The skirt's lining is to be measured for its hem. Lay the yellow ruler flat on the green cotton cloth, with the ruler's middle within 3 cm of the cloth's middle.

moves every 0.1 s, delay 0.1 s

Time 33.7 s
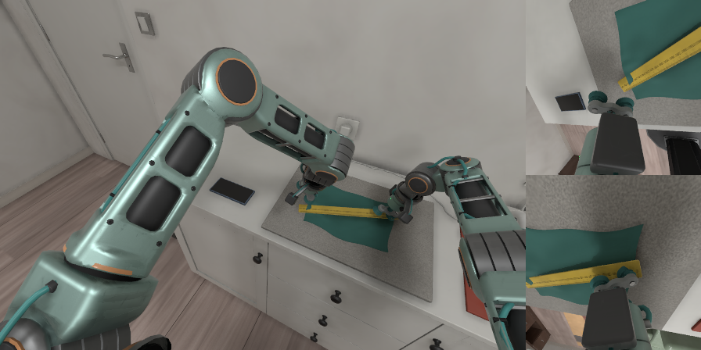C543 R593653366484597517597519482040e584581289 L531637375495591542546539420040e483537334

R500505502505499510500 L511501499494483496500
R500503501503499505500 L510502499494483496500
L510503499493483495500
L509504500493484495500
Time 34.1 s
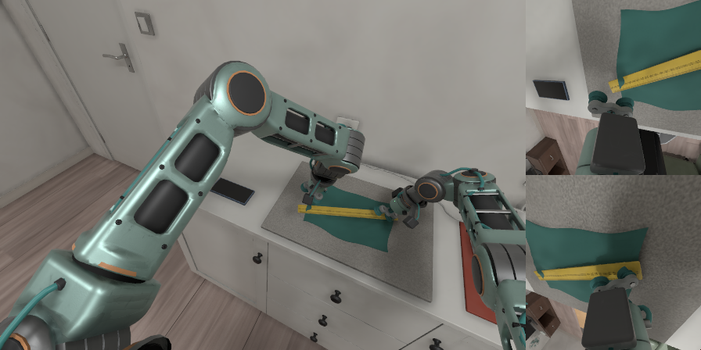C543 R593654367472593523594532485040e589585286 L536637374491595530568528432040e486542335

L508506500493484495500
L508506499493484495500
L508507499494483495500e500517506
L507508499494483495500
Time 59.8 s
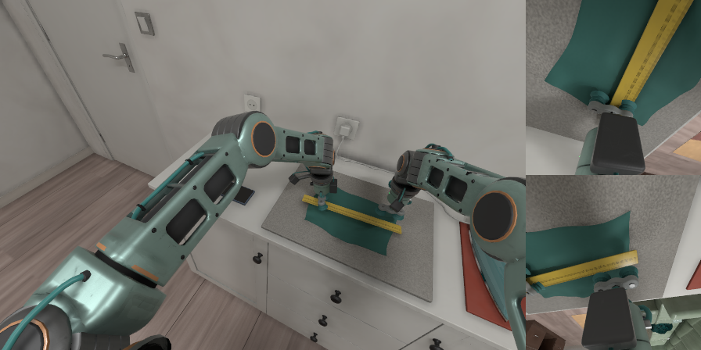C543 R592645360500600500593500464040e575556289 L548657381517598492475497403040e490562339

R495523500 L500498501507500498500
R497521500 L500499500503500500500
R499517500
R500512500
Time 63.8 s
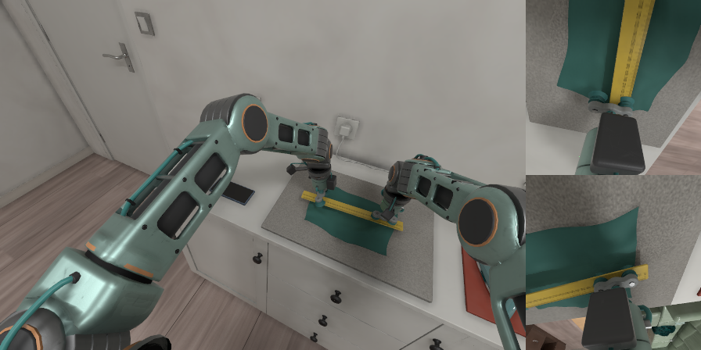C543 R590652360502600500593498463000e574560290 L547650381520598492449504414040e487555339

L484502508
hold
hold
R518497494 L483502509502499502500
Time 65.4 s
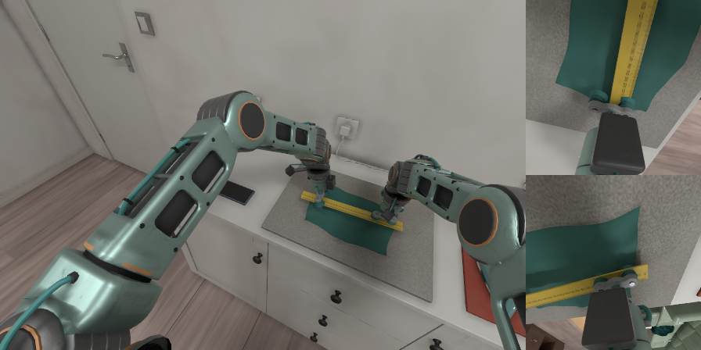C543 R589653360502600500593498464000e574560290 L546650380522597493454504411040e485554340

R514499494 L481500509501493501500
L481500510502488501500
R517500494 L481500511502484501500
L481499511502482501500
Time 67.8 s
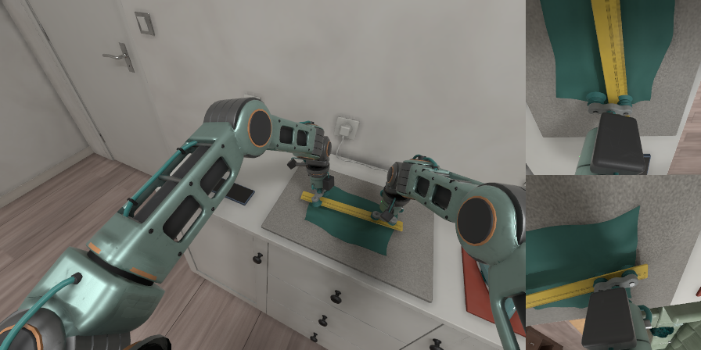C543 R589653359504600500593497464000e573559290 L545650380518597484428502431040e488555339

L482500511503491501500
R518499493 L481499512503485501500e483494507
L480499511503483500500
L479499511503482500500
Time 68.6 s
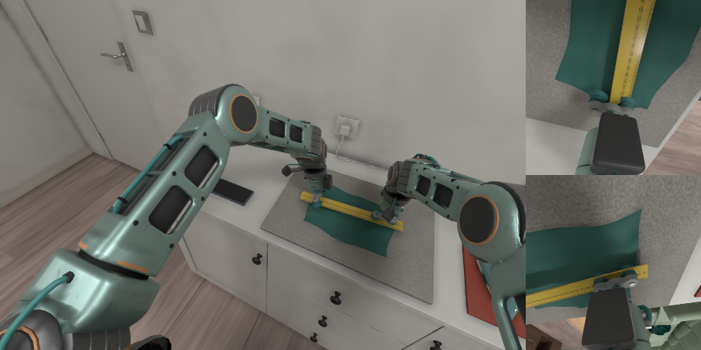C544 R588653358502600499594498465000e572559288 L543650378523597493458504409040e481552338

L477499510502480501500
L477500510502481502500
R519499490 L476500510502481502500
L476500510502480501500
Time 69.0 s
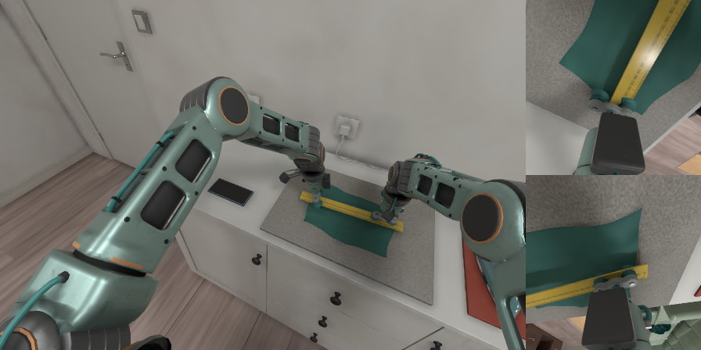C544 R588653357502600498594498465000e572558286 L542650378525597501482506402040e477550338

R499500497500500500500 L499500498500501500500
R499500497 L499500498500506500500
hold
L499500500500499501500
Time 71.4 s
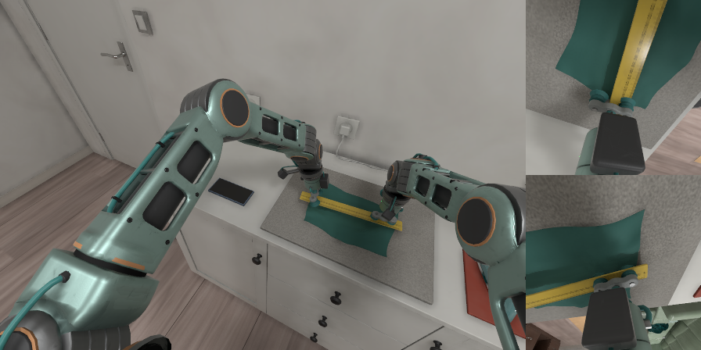C544 R588653358501600497594498467000e572560288 L541650379526597497472505404040e478551339

L478498507502480500500
L481498507500515503500
L483499506499535505500
R519500491 L485500505499543505500
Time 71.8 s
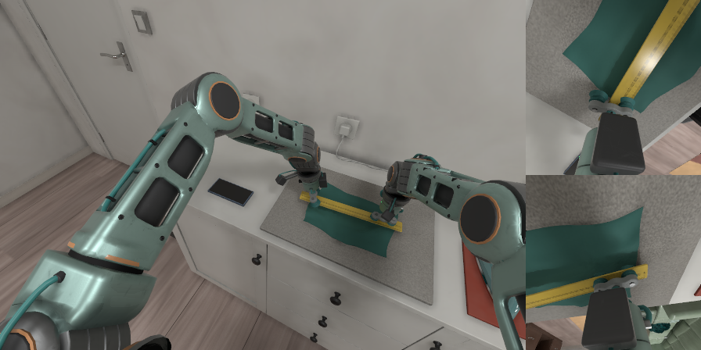C544 R588653357502600498594498465000e572558287 L540649378526597498473505404040e476549339

L486501505499545506500
R519500493 L486502506500544506500
L484502508501519503500
L482502510502485500500
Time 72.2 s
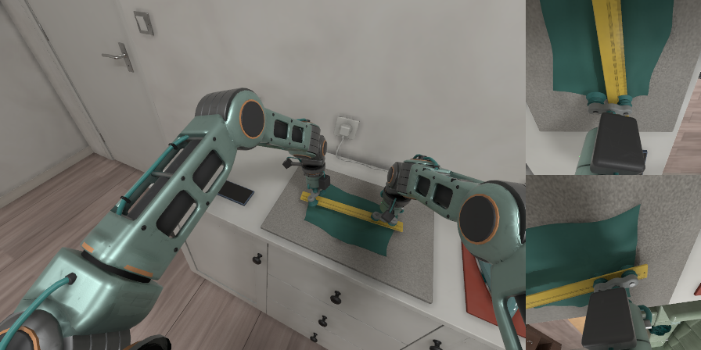C543 R589653358504600499594496465000e572558289 L541649379517597485429501430040e484552338

L479501513503463498500e471494511
R518501494 L478500514503456498500e469495512
L477500512503454498500
L477500511503455498500
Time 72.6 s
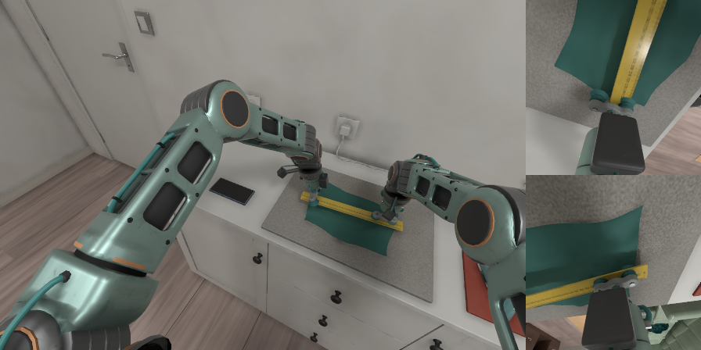C543 R590653359502600498594497466000e573560290 L541649381526597498473505404040e479551341

L480500510501480500500
R519501493 L483499510500515503500
L485500509499536505500
R520500494 L486501508499542506500
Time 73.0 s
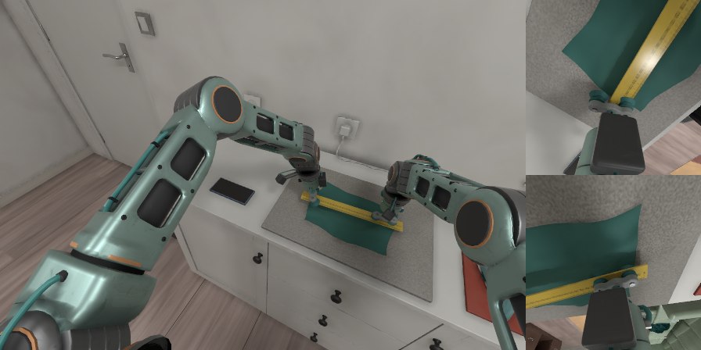C543 R590653359502600498594498465000e574561291 L540649381527596500480506402040e476550343

L485500507499544506500
R519498493 L485500505500544505500
L483500506501520503500
L481499508502485500500
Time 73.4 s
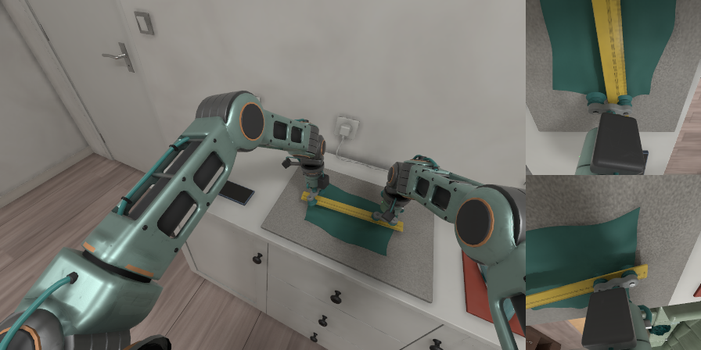C543 R590653359503600499594496466000e572560290 L541650380517597484430501429040e485554339

R517498491 L478498510503463498500e470490511
L476498510504456498500e467492511
L475498509504454498500
R517498489 L475498508503455498500
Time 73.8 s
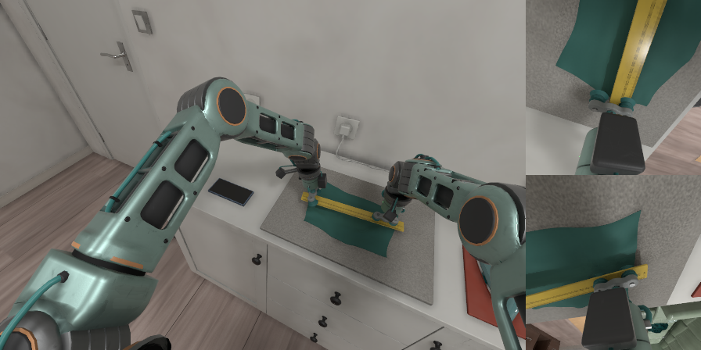C544 R589653357502600497594497467000e572559287 L539650379526597498473505404040e476550339

L477497506501480500500
L480498506500515503500
R518498490 L483499506499536505500
L484500505499543506500
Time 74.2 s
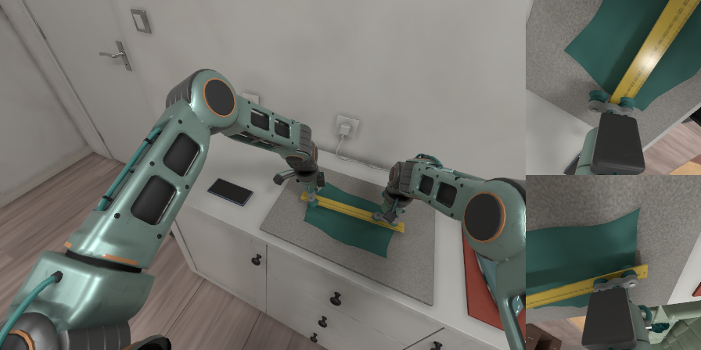C544 R588653355502600498594497466000e571557286 L538649378527596500481506402040e471548339

R519499491 L485501504499545506500
L485502504500545505500
L483502506501523503500
L481501509502492501500
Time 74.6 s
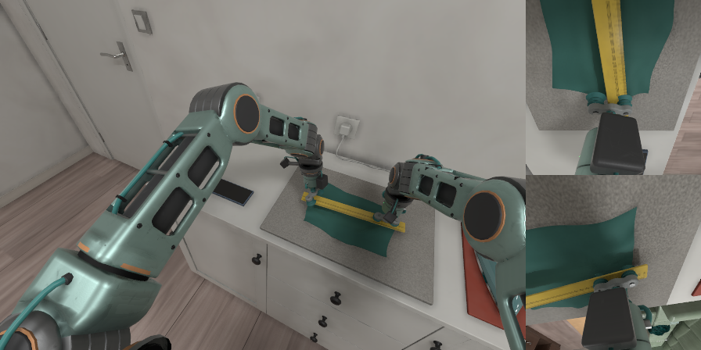C544 R589652356504600499594496466000e571556287 L539649378517597484429502430040e481550337

L480501511503474499500
L478500511503468499500e477502511
L479500510502475500500
L480500509
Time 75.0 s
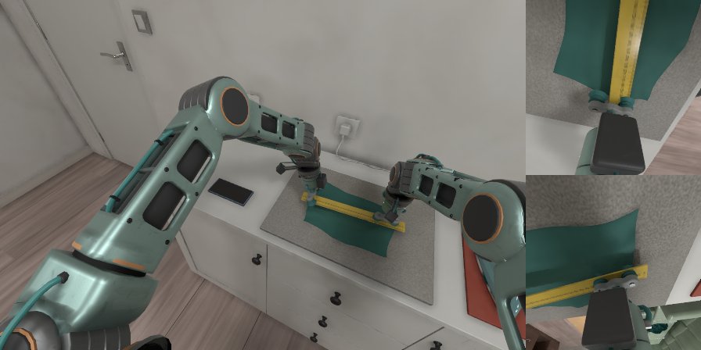C544 R589653356502600498594497467000e572558286 L538649378524597493456504410040e477549338

L481500508501496501500
hold
L481501508501497502500
L480501509501487501500
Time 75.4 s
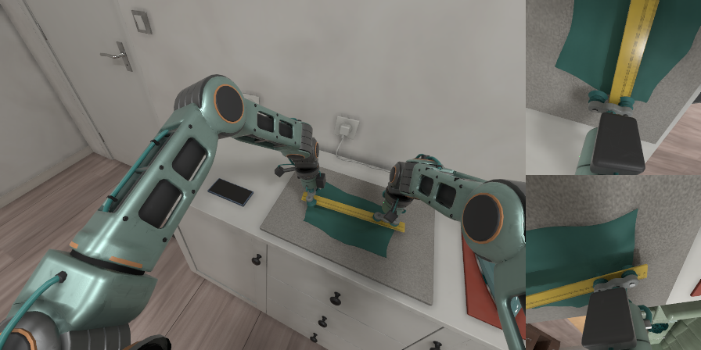C544 R589653356502600498594497466000e572557286 L538649378525597494460504409040e475549339

R518500491 L478501509502474499500
L477500509502466498500
L477500509501464498500
L479500509500486501500
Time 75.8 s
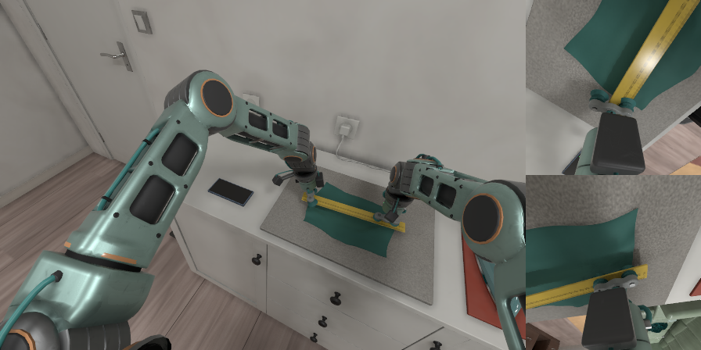C544 R589653356502600497594497467000e572558287 L537649379529596505495507400040e471548340

L482501509499517504500
L485502508499536506500
R520501494 L486502508499543507500
L486503508500545507500
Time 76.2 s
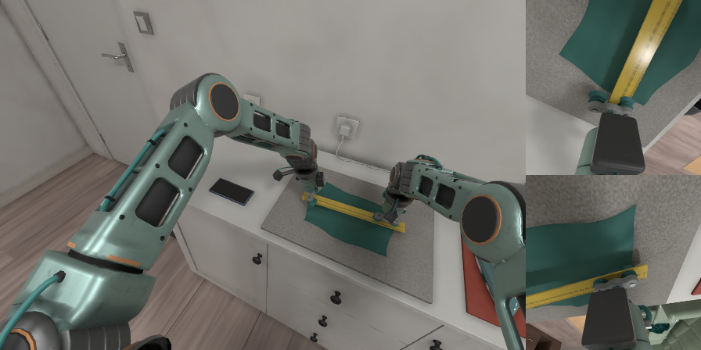C543 R590653357503600498594497465000e573558289 L538649381526597497468505405040e474549342

L487503507500544507500
L485503509501519504500
R519500495 L483502511502485500500
L479500512503463497500e469491511
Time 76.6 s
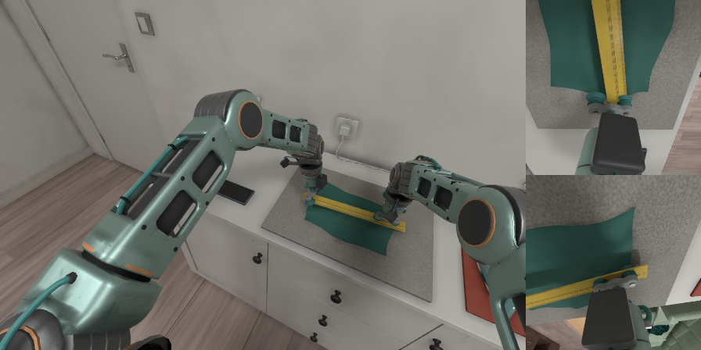C543 R591653359504600498594496466000e573560290 L539650381518597487435502424040e484553340

L477499511503456497500e463491511
R517498491 L476498508502455497500e466494510
L476497507502456497500e471498509
L478498506502480500500
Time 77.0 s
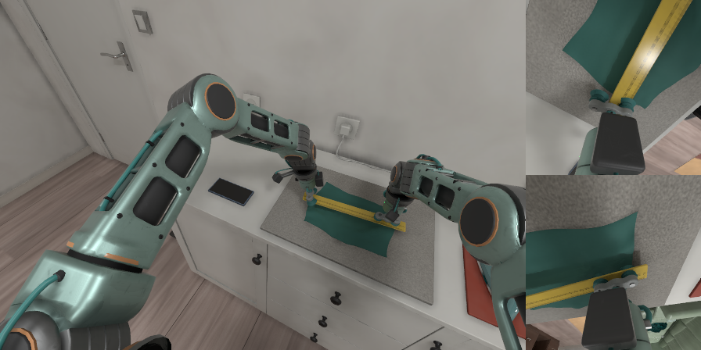C544 R590653357502600497594497467000e572560287 L537650380528596503491506401040e472550340

R498499495501500500500 L500499496500516502500
L500500495
hold
R498498497 L498499496500502500500
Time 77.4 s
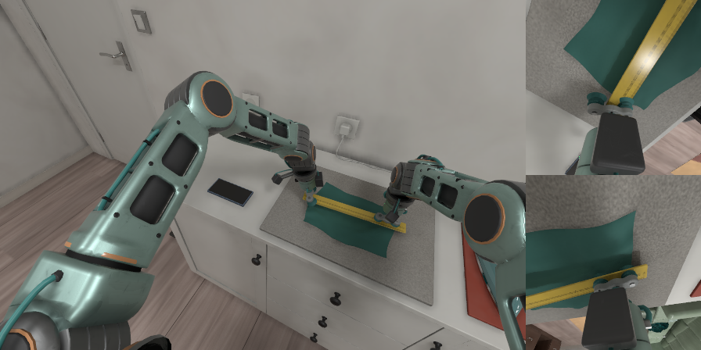C544 R590654355502600497594497466000e572558286 L536650379527596502486506401040e470549339

L498500497
R500499497 L496500499
R505500495500499500500 L491500501
R508500495 L487500503
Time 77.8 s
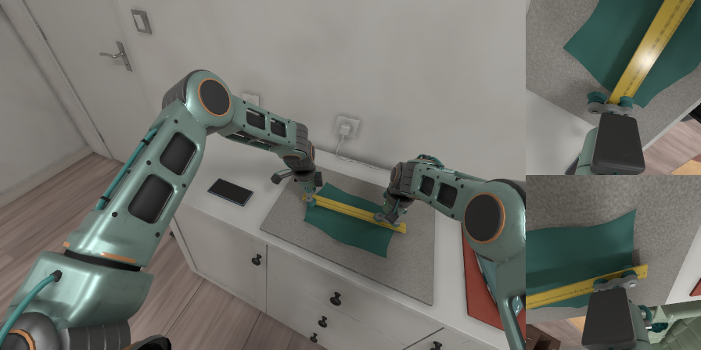C544 R590653355503600497594496466000e572557286 L536649378528596501486505401040e469548340

R511500494 L484500506
R514501493 L481501508501494501500
L480501509501482500500
R517502494 L481501510501489501500
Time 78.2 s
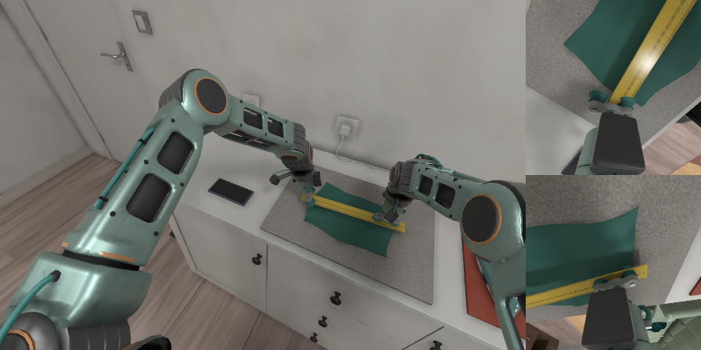C544 R589653356502600496595497468000e572558287 L536649379530595503492505400040e469548341

L484501510500515503500
R519503494 L487502509499535505500
L489503508499543507500
L489503508500544507500
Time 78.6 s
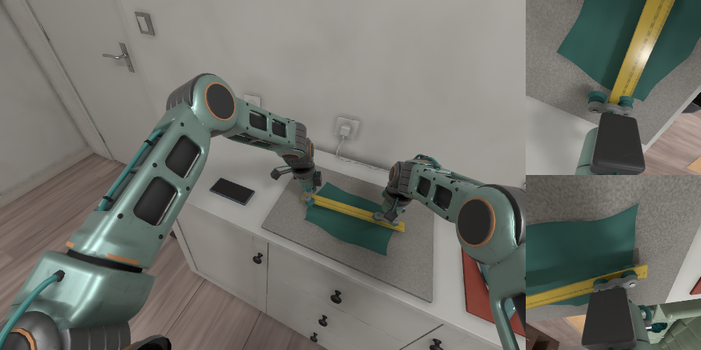C543 R591652358503600497594496467000e574560291 L537648381527596494465504406040e473549344

L489502508500545506500
L487501507501526504500
R517499493 L484499508502492500500
L481498508503467497500
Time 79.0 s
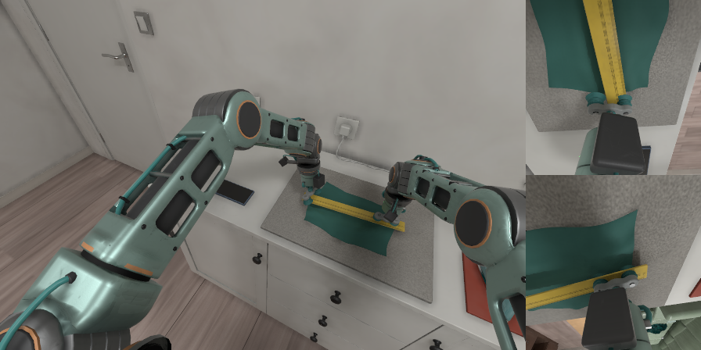C544 R591654358504600497595496468000e572561289 L537650380517597483429500429040e482553339

L478497509503457496500e464493512
R514498489 L476497507503454496500e465497511
L476497505503455497500e471501509
L478496504502474499500
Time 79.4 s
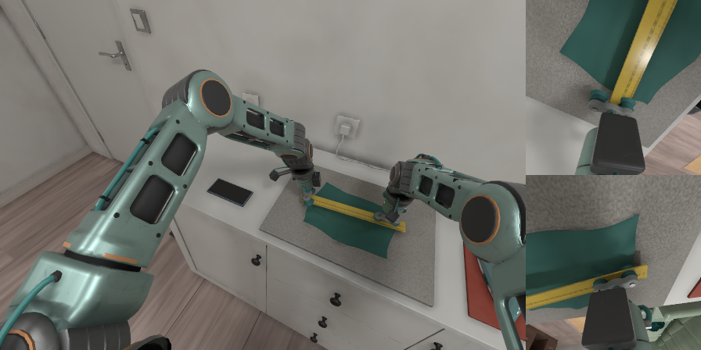C544 R589654355502600495595496469000e571558284 L534650378529596500483505402040e469548338

L481496504501508502500
L484498504500532505500
R516499489 L485499503499542506500
L486500502499544506500
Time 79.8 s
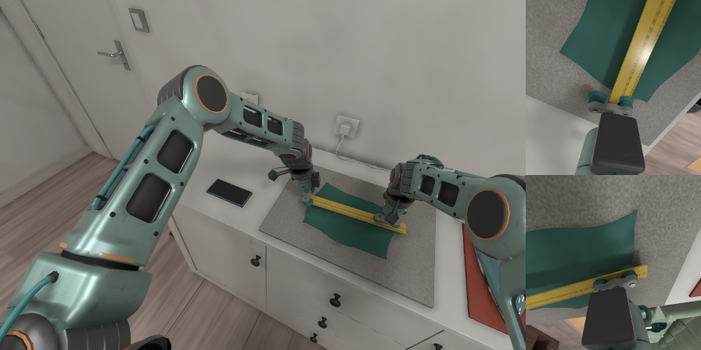C544 R588654353503600497594496467000e570555283 L534649376526596492458504409040e469547336

L486501503500545506500
L486500505501526504500
R516500493 L484500507502491500500
L481501509503467498500
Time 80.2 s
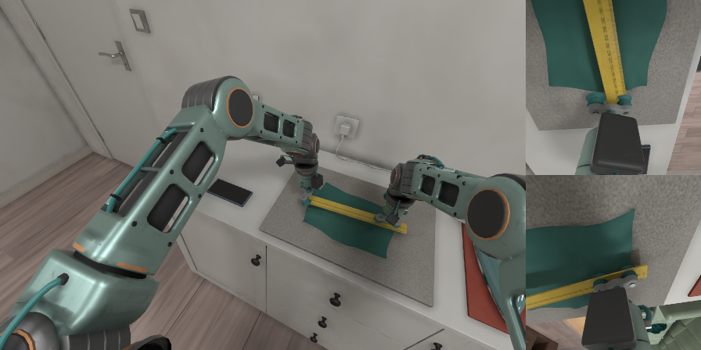C544 R589653353504600497595496468000e570555284 L534649376518597483429501429040e477548335

L478500511503457497500
L478500511502454496500e473511513
L478500509502454497500e476513512
L480501508501474499500e490513507
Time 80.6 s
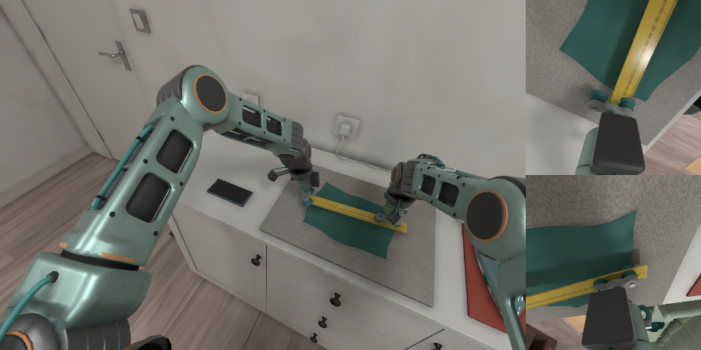C544 R589653354503600496595496468000e571556284 L533649377529596500483505402040e467547338

L484501508500508503500e507513502
R517502493 L487501508499533506500
L488502507499542506500
R518502495 L489503507499544506500
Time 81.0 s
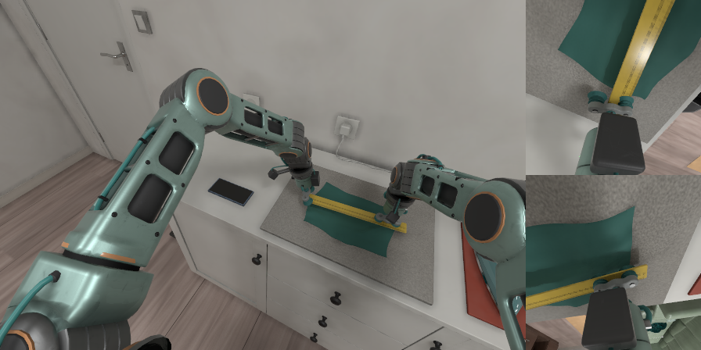C544 R590653355503600497594496467000e572557287 L535648379527596495465505406040e469548341

L489504507500544506500
R518503497 L488504509501528505500
L487503511501498502500
L485503512502476499500
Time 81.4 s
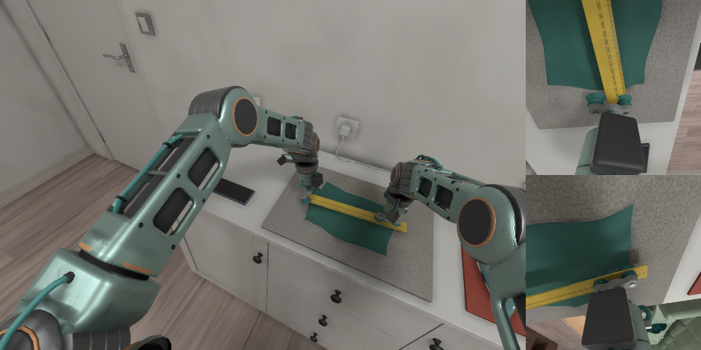C543 R592653358504600497594495467000e574560291 L536649382517597483427501431040e482552341

L482501513503468498500
L482499510502473498500
L483498507502485500500
hold
